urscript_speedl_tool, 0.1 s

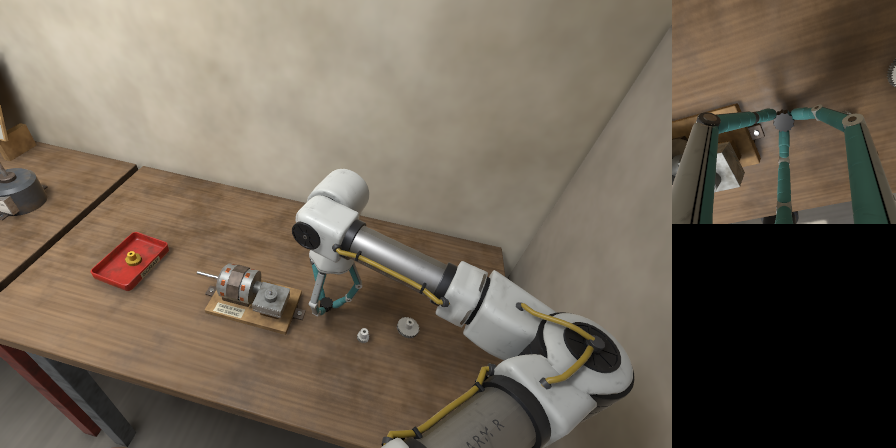R 40 666 459, 0 100 0, 51 0 -86, 22, tips 0 -18 198, 15 8 198, -14 9 199. Base. Camera 703, 6 68 73, 100 -9 0

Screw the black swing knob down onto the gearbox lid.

speedl(in_tool([-0.055, -0.028, -0.175, 0.00, -0.01, -0.47]), a=5)
rq_move(245)
set_thumb([0.000, 0.000, 0.000])
set_index([0.000, 0.000, 0.000])
set_middle([0.000, 0.000, 0.000])
set_base([0.000, 0.000, 0.00])
